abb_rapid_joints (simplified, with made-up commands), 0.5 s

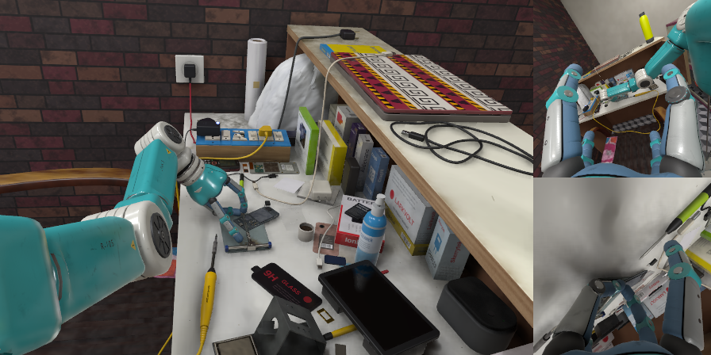R joints 51 21 2 44 -26 -91 92, 590 -524 17, 1 -71 -71, -11 -70 70, 0, tips 0 -4 121, 75 0 122, 0 7 122, -83 0 118. L joints 37 45 -15 136 -82 46 -86, 338 61 346, 8 -99 -7, -95 -10 31, 126, tips 0 73 123, 73 0 123, 0 -73 123, -73 0 123. Torso joints 382. Camera -131 -443 528, 85 -16 -51, -14 -99 7
T_ROB_R: MoveAbsJ [51.4,21.2,1.6,44.1,-26.4,-90.8,92.3], v10, fine, tool0;
T_ROB_R: g_MoveTo 0.0;
T_ROB_R: Set_thumb [0.0,-3.7,120.7];
T_ROB_R: Set_index [75.1,0.0,121.8];
T_ROB_R: Set_middle [0.0,6.6,121.9];
T_ROB_R: Set_ring [-83.4,0.0,118.2];
T_ROB_L: MoveAbsJ [36.9,45.3,-15.1,136.2,-81.6,45.9,-86.0], v10, fine, tool0;
T_ROB_L: g_MoveTo 126.1;
T_ROB_L: Set_thumb [0.0,72.7,123.1];
T_ROB_L: Set_index [72.8,0.0,123.1];
T_ROB_L: Set_middle [0.0,-72.8,123.1];
T_ROB_L: Set_ring [-72.8,0.0,123.1];
Set_torso [382.1];

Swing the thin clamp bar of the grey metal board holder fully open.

T_ROB_R: MoveAbsJ [54.5,20.8,2.6,37.6,-27.0,-89.7,98.5], v60, fine, tool0;
T_ROB_R: Set_thumb [0.0,18.3,101.9];
T_ROB_R: Set_index [75.2,0.0,121.7];
T_ROB_R: Set_middle [0.0,-25.3,91.2];
T_ROB_R: Set_ring [-79.1,0.0,120.7];
T_ROB_L: MoveAbsJ [37.1,45.3,-15.1,136.1,-81.6,46.0,-86.0], v10, fine, tool0;
